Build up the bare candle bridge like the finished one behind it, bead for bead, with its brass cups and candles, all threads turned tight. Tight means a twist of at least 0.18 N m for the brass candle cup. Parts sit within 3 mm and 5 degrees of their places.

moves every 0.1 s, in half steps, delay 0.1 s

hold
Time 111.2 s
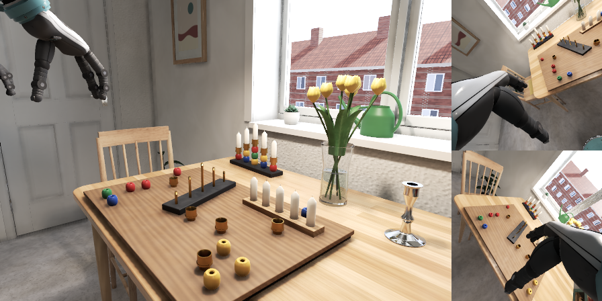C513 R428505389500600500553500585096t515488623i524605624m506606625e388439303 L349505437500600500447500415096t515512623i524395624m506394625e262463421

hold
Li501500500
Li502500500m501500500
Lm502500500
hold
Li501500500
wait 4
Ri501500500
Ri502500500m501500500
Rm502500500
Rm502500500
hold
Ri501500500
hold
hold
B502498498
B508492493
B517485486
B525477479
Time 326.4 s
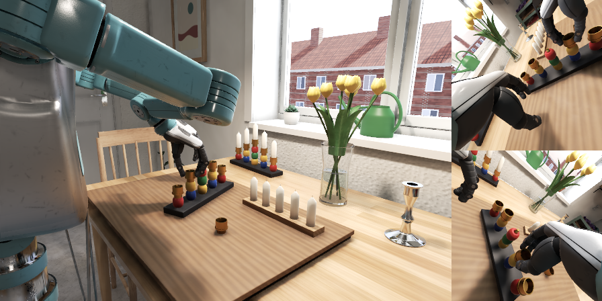C513 R474562452500600501599500510025t513526625i524565626m506567625e494508392 L465563499500600500402500521052t515487624i524420626m506420625e375493519

R501500497498402501500t501496500i500506500m500505500
R501500497500396500500t501496500m500503500
R501500497500396500500t501498500i500503500
R501500497498396501500
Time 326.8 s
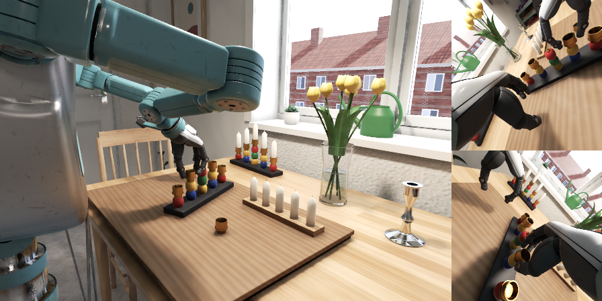C513 R474563452500600500565500576035t514522625i524572626m506572625e504500380 L465563499500600500402500521052t515487624i524420626m506420625e375493519

R502500499498394501500t501500500m501500500e529446447
R502502499499394503500
R502500499501406502500e511422498
R503498501501432502500
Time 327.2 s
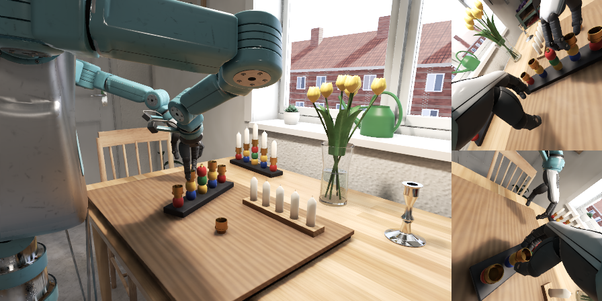C513 R474563451500600499495501600035t515522625i524572626m507572625e510489369 L465563499500600500402500521052t515487624i524420626m506420625e375493519

R504498502501452502500
R501500502501458502500
R504500502500460500500e495484515
R504500502499456498500e504540491
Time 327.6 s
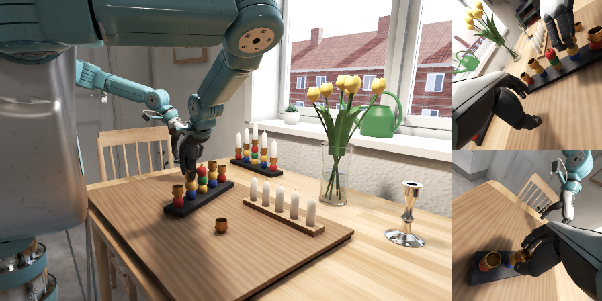C513 R474563451500600500458500591035t515522625i524572626m507572625e509476374 L465563499500600500402500521052t515487624i524420626m506420625e375493519

R500500500500444500500e504584479
R499500498500436500500e495588489
R499500498500430500500
R500502500500414500500
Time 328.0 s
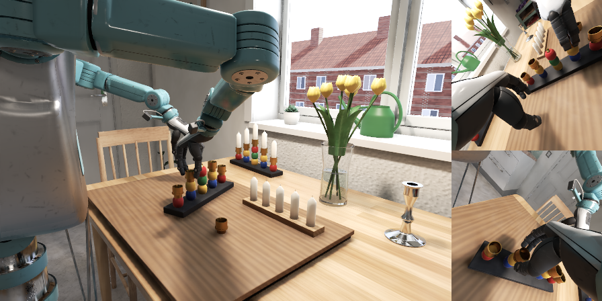C513 R475563451500600499426501567035t515522625i524572626m507572625e509488372 L465563499500600500402500521052t515487624i524420626m506420625e375493519

R499500503500400500500
R498500501500396500500e457514587
R499500498500408500500
R500500500500444500500
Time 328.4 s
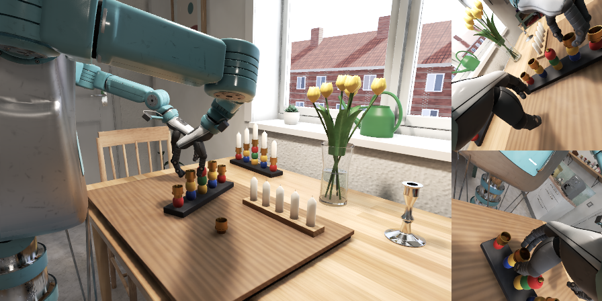C513 R474563452500600500400500504035t515522625i524572626m507572625e503496385 L465563499500600500402500521052t515487624i524420626m506420625e375493519

hold
R502500499
hold
Rt500502500i500498500m500499500
